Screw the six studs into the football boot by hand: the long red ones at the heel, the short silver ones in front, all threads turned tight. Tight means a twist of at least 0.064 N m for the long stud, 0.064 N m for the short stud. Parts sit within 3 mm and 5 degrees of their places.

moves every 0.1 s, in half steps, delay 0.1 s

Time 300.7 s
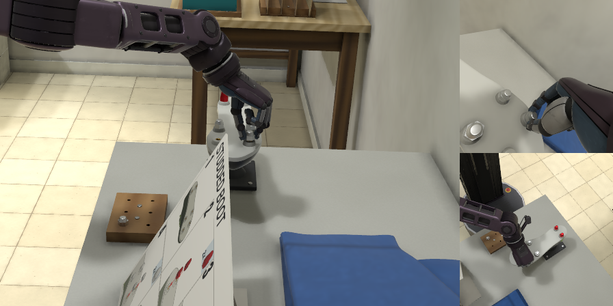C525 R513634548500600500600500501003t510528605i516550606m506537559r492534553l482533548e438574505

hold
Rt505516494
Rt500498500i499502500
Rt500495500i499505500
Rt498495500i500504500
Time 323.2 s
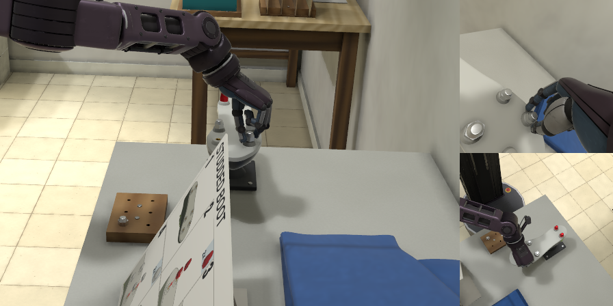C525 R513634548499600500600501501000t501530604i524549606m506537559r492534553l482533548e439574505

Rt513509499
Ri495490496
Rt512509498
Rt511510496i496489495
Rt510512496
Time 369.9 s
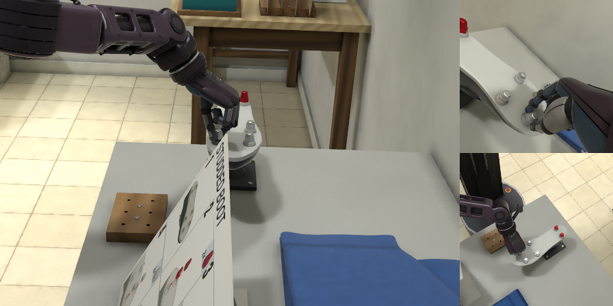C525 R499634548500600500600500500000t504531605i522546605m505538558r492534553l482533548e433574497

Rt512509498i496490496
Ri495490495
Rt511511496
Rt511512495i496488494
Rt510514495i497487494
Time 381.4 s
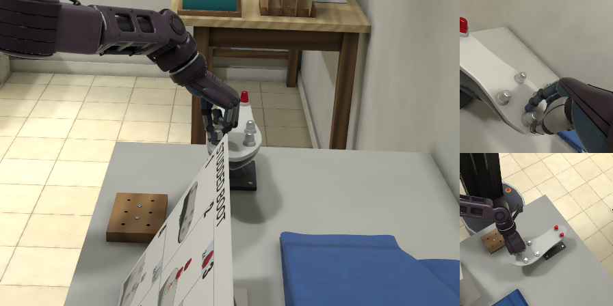C525 R499634548500600500600500500000t503530605i523546605m505538558r492534553l482533548e433574497

Rt512508499i495490497
Rt512508498
Rt512510498i497490496
Rt511511497i496489495
Rt511512496i496488494
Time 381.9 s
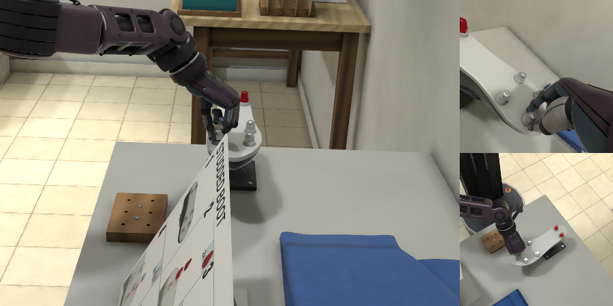C525 R499634548500600500600500500001t507529605i520548606m505538558r492534553l482533548e433574497

Rt510513495i497487494
Rt509515494i498486494
hold
hold
Rt502499500i498501500
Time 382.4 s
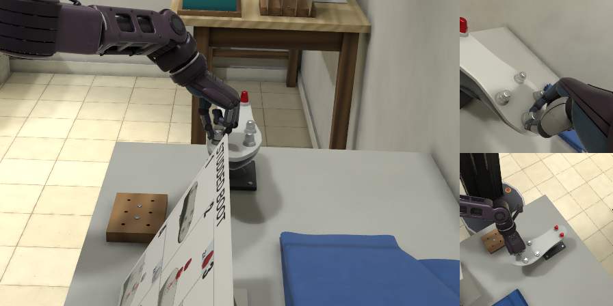C525 R499634548500600500600500500004t512527605i515550606m505538558r492534553l482533548e433574497

Rt502496500i498504500
Rt501495500i498504500
Rt497497499i502503499
Rt492500500i507500500
Rt489504500i511497500
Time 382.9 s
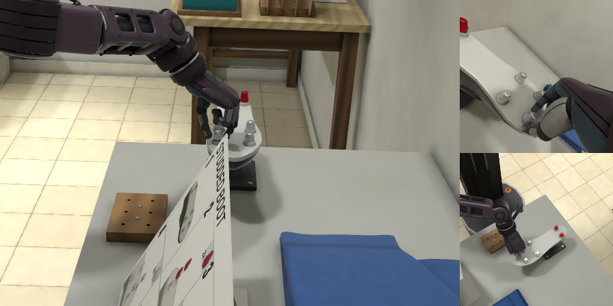C525 R499634548500600500600500500010t512523605i514554605m505538559r492534553l482533548e433574497

Rt490506500i510495500
Rt496508500i504493499
Rt504511499i497489498
Rt510514498i493486496
Rt513509498
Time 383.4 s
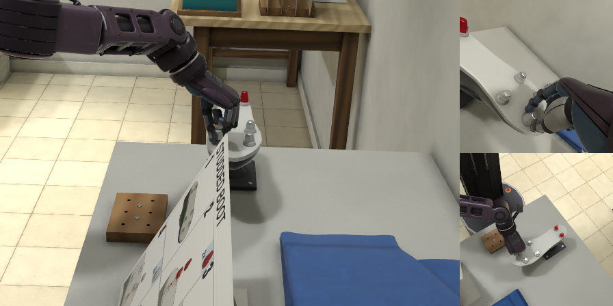C525 R499634548500600500600500500000t503531605i523546605m505538558r492534553l482533548e433574497

Ri495490496
Rt512509498
Rt511511497i497489495
Rt510513496i497488495
Rt510514495i497487494
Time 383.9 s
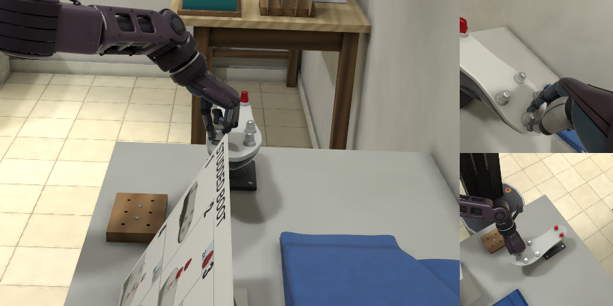C525 R499634548500600500600500500002t508528605i519548606m505538558r492534553l482533548e433574497

hold
Rt508515494
hold
Rt502500499i497500499
Rt502497500i497503500
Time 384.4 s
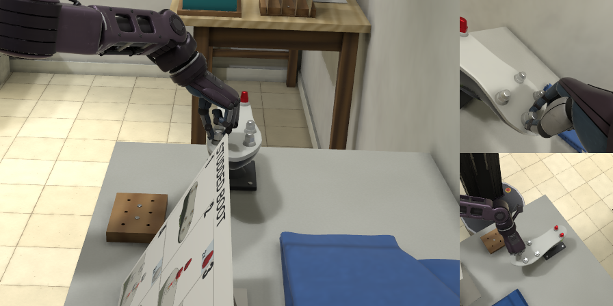C525 R499635548500600500600500500004t512527605i515550606m505538558r492534553l482533548e433574497

Rt502495500i498505500
Rt500497500i501503500
Rt494499500i505501500
Rt489502500i509498500
Rt488505500i510495500
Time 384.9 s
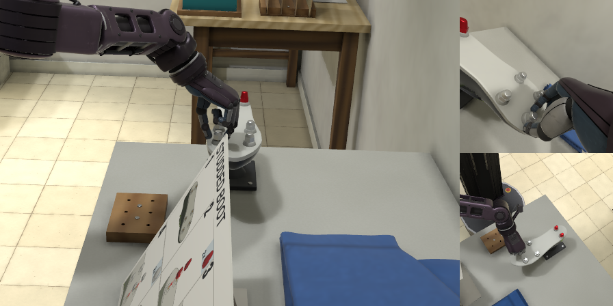C525 R499634548500600500600500500010t510523605i516554606m505538559r492534553l482533548e433574497

Rt494507499i507494499
Rt502510499i500491498
Rt509513498i495487496
Rt511513498i493486495
Rt512509499i495490497
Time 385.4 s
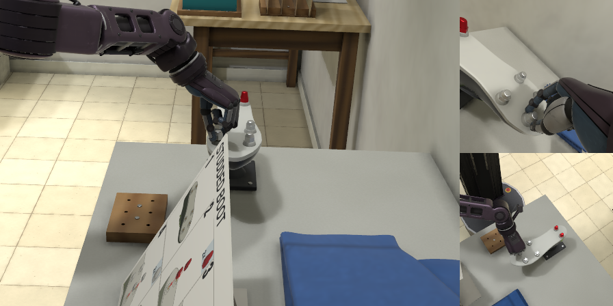C525 R499634548500600500600500500000t504531604i522546605m505538558r492534553l482533548e433574497

Rt512509498i496490496
R498500501i497490495
Rt511512496i496488494
hold
Rt510514495
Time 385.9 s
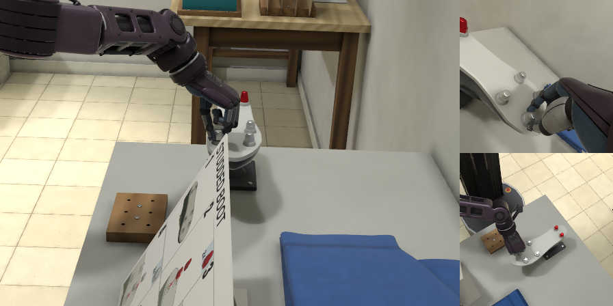C525 R499634548500600500600500500002t508528605i519548606m505538558r492534553l482533548e433574497

Ri498486494
Rt508515494
hold
Rt501498500i498501500
Rt500495500i498504500
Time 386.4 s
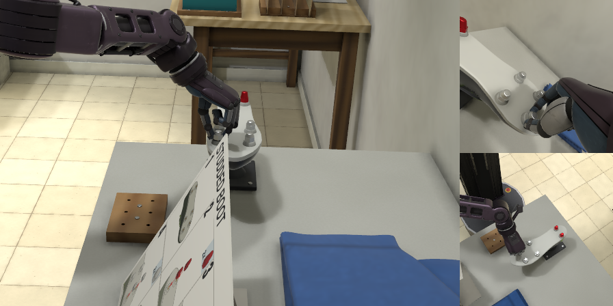C525 R499635548500600500600500500004t514527605i514550606m505538558r492534553l482533548e433574497

Ri499504500
Rt496497500i503503500
Rt491501500i508500500
Rt488504500i511496500
Rt491506500i509494500
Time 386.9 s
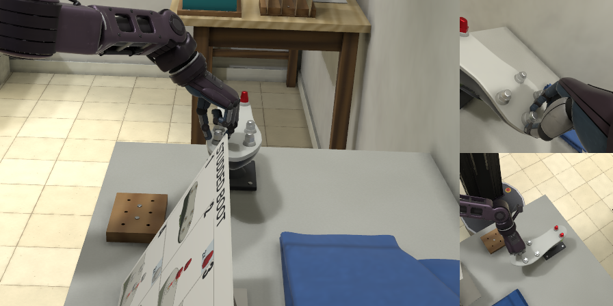C525 R499635548500600500600500500010t508523605i518554606m505538558r492534553l482533548e433574497

Rt498508499i502492499
Rt506512499i496488497
Rt511514497i493486495
Rt513509499i495490496
Rt512508498
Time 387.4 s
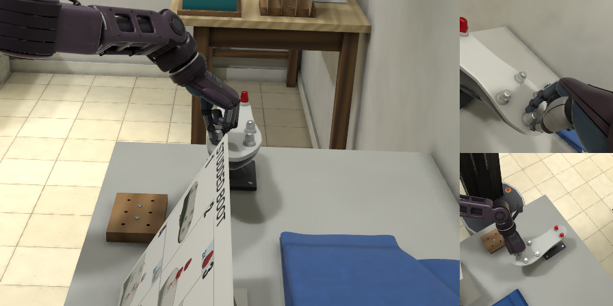C525 R499635548500600500600500500000t504531605i521546606m505538558r492534553l482533548e433574497

Rt512509498i496490496
Rt511511497i496489495
Rt510512496
Rt510514495i497487494
Rt509514494i497486494
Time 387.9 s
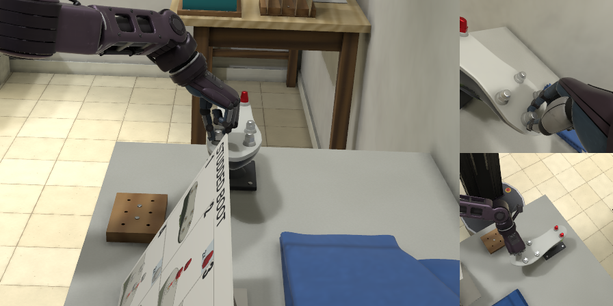C525 R499634548500600500600500500003t509528605i519549606m505538558r492534553l482533548e433574497

Rt508515494
hold
Rt502499500i498501500
Rt502497500i498504500
Rt501495500i498505500
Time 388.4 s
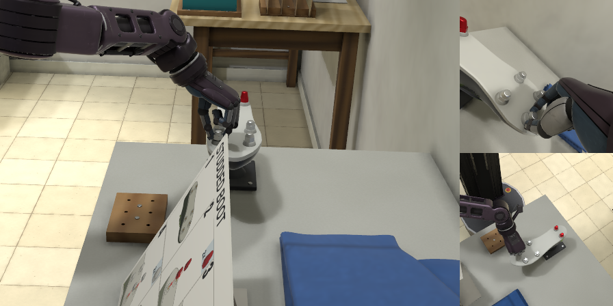C525 R499635548500600500600500500006t513526605i514551606m505538558r492534553l482533548e433574497

Rt498497500i501503500
Rt493499500i506500500
Rt489503500i510497500
Rt489505500i510495500
Rt495507500i506494499
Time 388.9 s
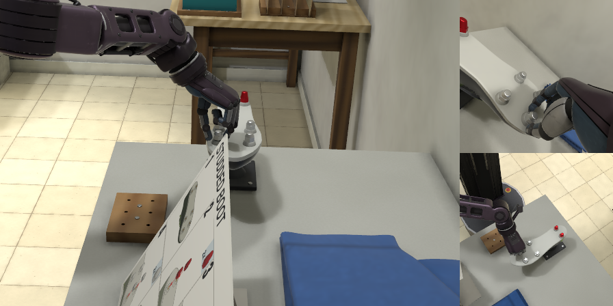C525 R499635548500600500600500500009t505524605i521553606m505538558r492534553l482533548e433574497

Rt503510499i498490498
Rt510514498i494486496
Rt511514497i493486495
Rt512508498i495490496
Rt512509498
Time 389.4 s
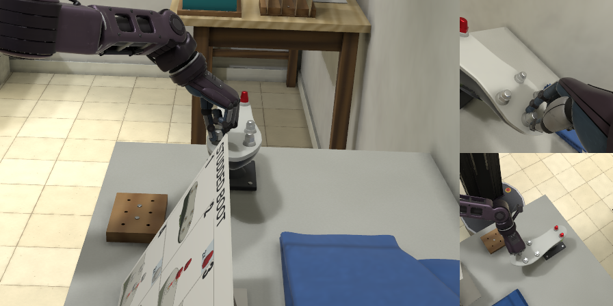C525 R499634548500600500600500500000t504530605i520547606m505538558r492534553l482533548e433574497

R498500501t512510497
Rt510512496i497488495
Rt510513495i497487494
Rt509514495i497486494
Rt508515495
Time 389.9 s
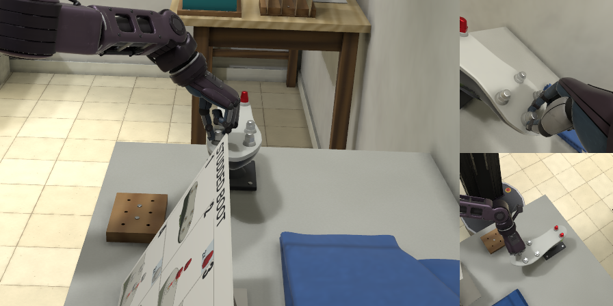C525 R499635548500600500600500500003t510527605i518549606m505538558r492534553l482533548e433574497

hold
Rt506516494i500485494
Rt502498499i498502499
Rt502495499i498505499
Rt500495500
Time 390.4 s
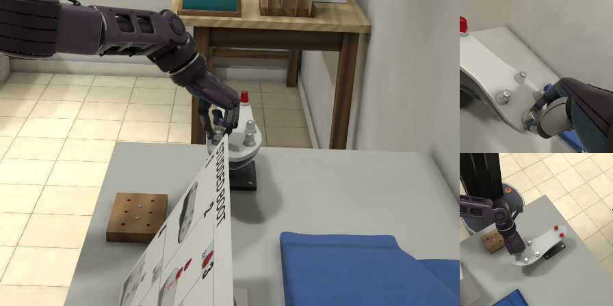C525 R499635548500600500600500500006t513526605i514551606m505538558r492534553l482533548e433574497

Rt495497500i504502500
Rt490501500i509499500
Rt488505500i511496500
Rt492507500i507494500
Rt500509500i501491499
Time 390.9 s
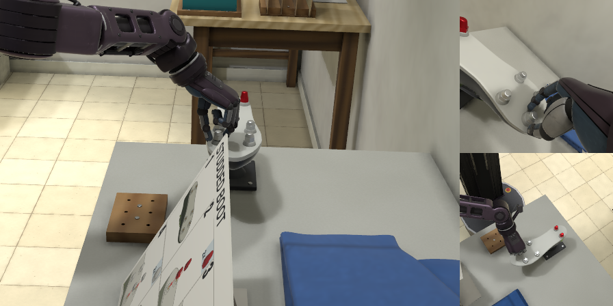C525 R499635548500600500600500500007t503525605i523552605m505538558r492534553l482533548e433574497

Rt508512499i495487497
Rt511514497i493485495
Rt512509498i494490496
hold
hold
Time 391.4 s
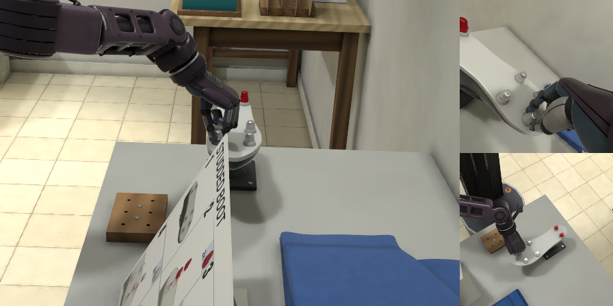C525 R499635548500600500600500500000t505529605i520547606m505538558r492534553l482533548e433574497

Rt510512496
Rt510513496i497488495
Rt509514495i497487494
Rt509515495
hold
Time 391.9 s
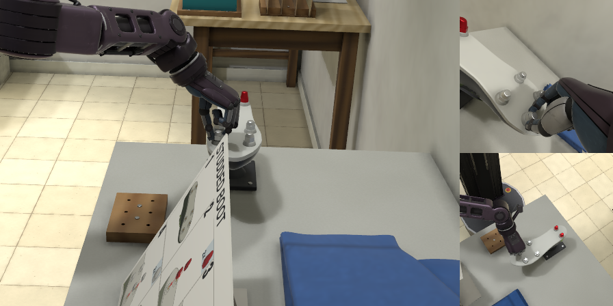C525 R499635548500600500600500500004t511527605i516549606m505538558r492534553l482533548e433574497

Rt506516494
Rt501499499i498501500
Rt500496500i498504500
Rt500495500i498504500
Rt497497500i502503500
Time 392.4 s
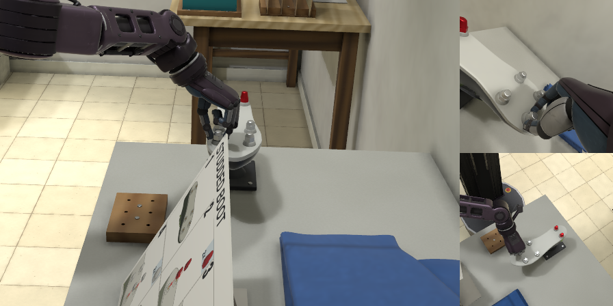C525 R499635548500600500600500500008t514525605i513552606m505538559r492534553l482533548e433574497

Rt492500500i507500500
Rt489504500i511497500
Rt489505500i510495500
Rt496507499i504493499
Rt505511498i497489497
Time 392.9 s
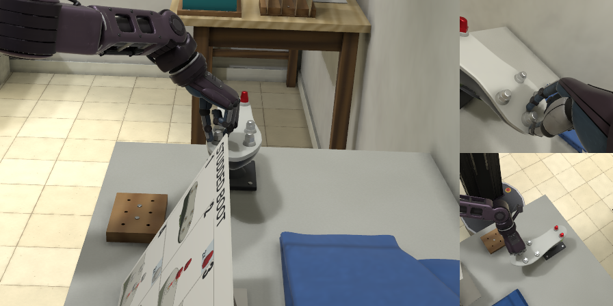C525 R499635548500600500600500500006t502526605i524551606m505538558r492534553l482533548e433574497

Rt511514497i493485495
Rt513509499i495489496
Ri495490496
Rt512509498
Ri495489495
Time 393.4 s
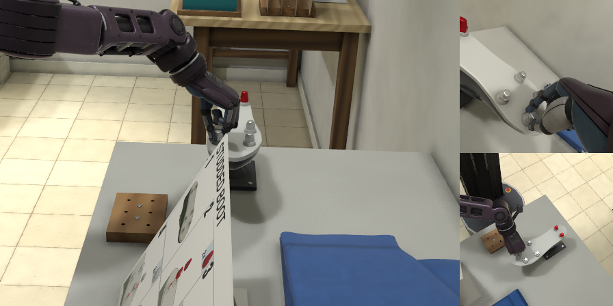C525 R499635548500600500600500500001t506529605i521547606m505538558r492534553l482533548e433574497

Rt510512496
Rt510513495
Rt509515494i498486494
hold
hold
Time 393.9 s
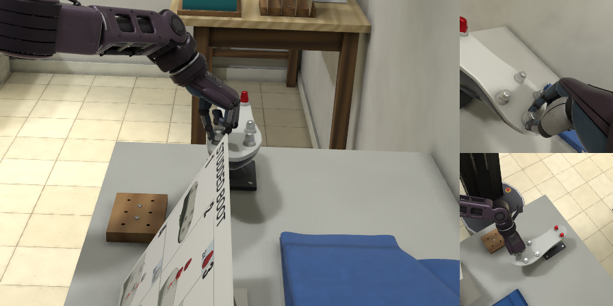C525 R499635548500600500600500500004t511527605i516549606m505538558r492534553l482533548e433574497

Rt502500500i498500500
Rt502497500i498503500
Rt501495500i498504500
Rt499496499i500503499
Rt494498500i505501500
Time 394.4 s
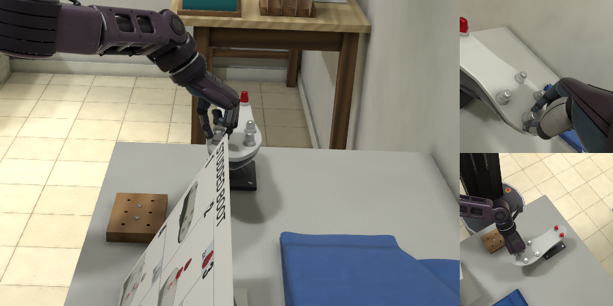C525 R499635548500600500600500500009t514524605i513553606m505538559r492534553l482533548e433574497

Rt490502500i510498500
Rt489505500i511495500
Rt493507500i506494499
Rt501510499i499491498
Rt508513498i494487496
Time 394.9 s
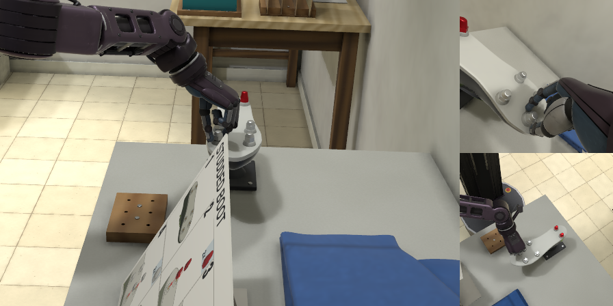C525 R499635548500600500600500500003t502527605i524549605m505538558r492534553l482533548e433574497

Rt512514497i494486495
Rt512509499i495490497
Rt512509498i496490496
hold
Rt511511496i496488494
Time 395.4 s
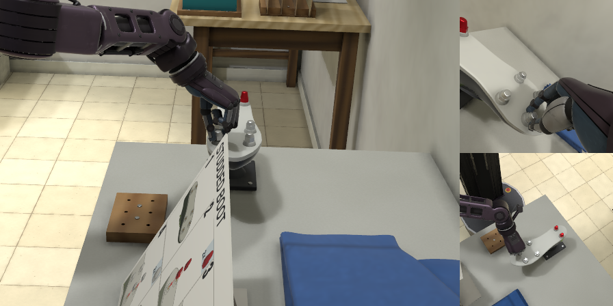C525 R499635548500600500600500500001t506529605i521547606m505538558r492534553l482533548e433574497

Rt511512495
Rt510514495i496487494
hold
hold
hold
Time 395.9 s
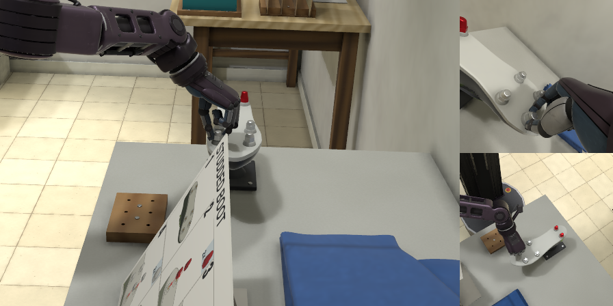C525 R499635548500600500600500500004t511527605i515549606m505538558r492534553l482533548e433574497

Rt502498500i498502500
Rt502495500i497505500
hold
R499500503t497497500i503502500
Rt491501500i508499500
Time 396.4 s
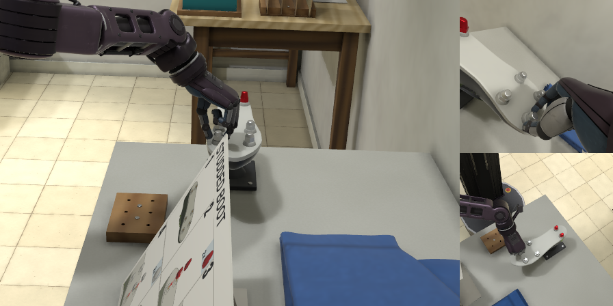C525 R499635548500600500600500500010t514523605i513554606m505538559r492534553l482533548e433574497

Rt488504500i511496500
Rt491506499i509494499
Rt498508499i503493499
Rt506512498i496489497
Rt511514498i493486496
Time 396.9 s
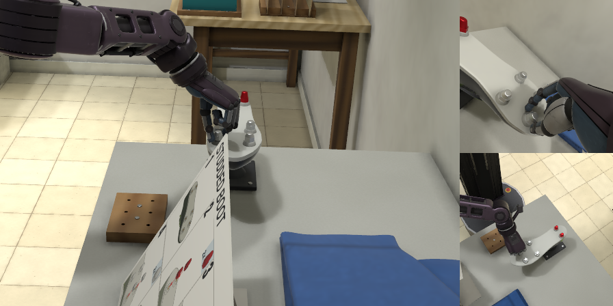C525 R499635548500600500600500500001t502529605i524547605m505538558r492534553l482533548e433574497

Rt513510499i495490497
Ri495490496
Rt512510497
Ri496489495
Rt510513495i497488494
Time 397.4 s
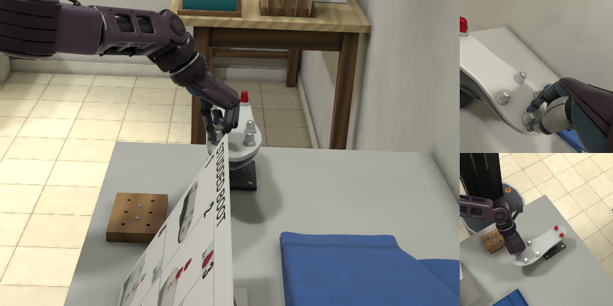C525 R499635548500600500600500500003t508528606i519548606m505538558r492534553l482533548e433574497

Rt509514495i497487494
Rt509515494
hold
Rt506516495
Rt501500500i497501500
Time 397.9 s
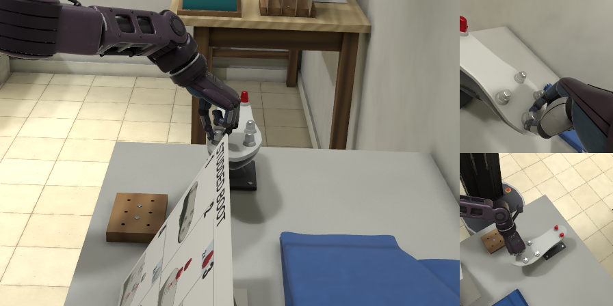C525 R499635548500600500600500500004t513527605i515549606m505538558r492534553l482533548e433574497

Rt501497500i497504500
Rt501496500i498505500
Rt498497500i501503500
Rt493499500i506501500
Rt489503500i510497500
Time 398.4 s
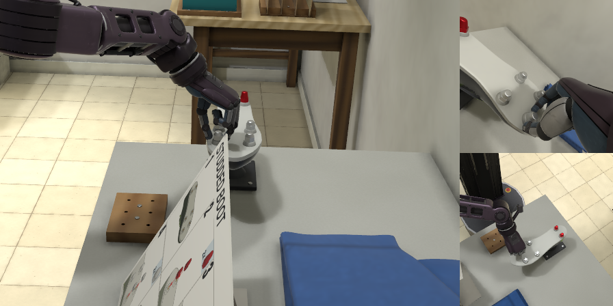C525 R499635548500600500600500500010t512523605i514554606m505538559r492534553l482533548e433574497

Rt489505500i510495500
Rt495507499i506493499
Rt503510499i498490498
Rt510514498i494486496
Rt511514497i493486495
